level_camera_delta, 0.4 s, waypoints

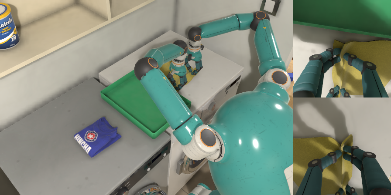R 237 986 1141, 4 100 0, 77 -3 -64, 2, tips 0 -9 143, 12 10 144, -12 10 144. L 145 985 1028, 1 100 -1, -77 2 63, 2, tips 0 10 143, 12 -10 145, -12 -9 145. Base. Camera 1003, -1 72 69, 100 1 0

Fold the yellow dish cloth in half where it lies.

R500491502499500499498t500510495i500492497m500493497 L498492500499500500498t500487494i500510497m500509497
